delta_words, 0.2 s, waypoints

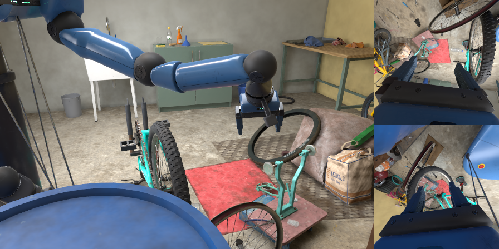R -350 560 653, 50 81 30, -86 43 27, 60. L 198 318 747, 16 87 47, -99 11 13, 94. Base. Camera 1270, -1 38 93, 100 2 0

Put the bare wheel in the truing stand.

R right 0 tipaway 0 L away 1 tipaway 0 B503497463
